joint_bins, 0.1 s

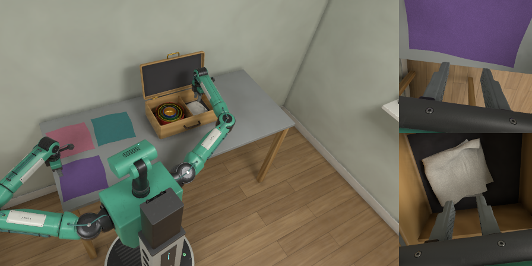R joints 122 73 -111 65 -86 102 -93, 545 -711 939, 2 0 -100, -99 12 -2, 31. L joints 111 55 -94 118 107 -95 -37, 484 240 918, 0 0 -100, -98 20 0, 44. Torso joints 440. Base. Camera -577 311 2293, 48 -46 -75, -60 -79 11

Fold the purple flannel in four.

134 127 124 131 130 130 132 90 128 128 128 128 128 128 128 103 128 128 128 128
